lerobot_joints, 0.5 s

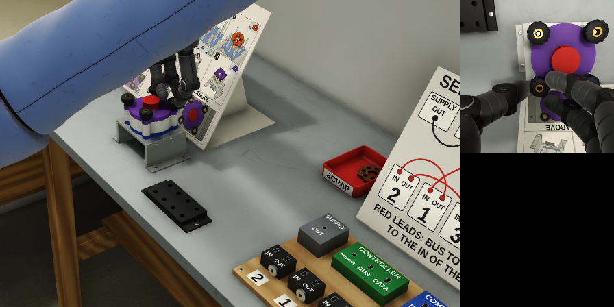R joints 124 27 -113 118 -70 23 101, 646 -61 136, 0 0 -100, 20 98 0, 17, tips 0 -20 177, 15 19 178, -15 19 178. Torso joints 545. Camera -159 -977 832, 60 57 -56, 71 -70 5
{"j1.pos": 124.2, "j2.pos": 26.8, "j3.pos": -113.1, "j4.pos": 118.4, "j5.pos": -69.6, "j6.pos": 23.0, "j7.pos": 101.0, "grip.pos": 11, "thumb_x.pos": 0.0, "thumb_y.pos": -20.3, "thumb_z.pos": 177.0, "index_x.pos": 15.2, "index_y.pos": 18.7, "index_z.pos": 178.2, "middle_x.pos": -15.2, "middle_y.pos": 18.7, "middle_z.pos": 178.1, "t1.pos": 545.5}

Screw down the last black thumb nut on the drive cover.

{"j1.pos": 126.5, "j2.pos": 25.7, "j3.pos": -116.3, "j4.pos": 118.1, "j5.pos": -66.6, "j6.pos": 23.9, "j7.pos": 48.5, "grip.pos": 11, "thumb_x.pos": 0.0, "thumb_y.pos": -20.2, "thumb_z.pos": 177.0, "index_x.pos": 15.2, "index_y.pos": 18.8, "index_z.pos": 178.4, "middle_x.pos": -15.2, "middle_y.pos": 18.6, "middle_z.pos": 178.4, "t1.pos": 546.5}
